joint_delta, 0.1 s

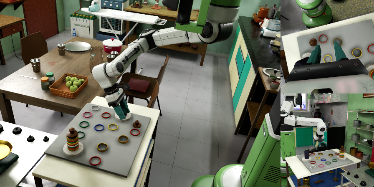R joints 33 68 -107 112 93 -88 83, 638 149 132, -50 1 -86, 1 100 0, 44. Torso joints 519. Base. Camera 335 1036 817, 22 -83 -52, -95 -30 8

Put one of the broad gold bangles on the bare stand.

R491491495497490507507523 B500500500
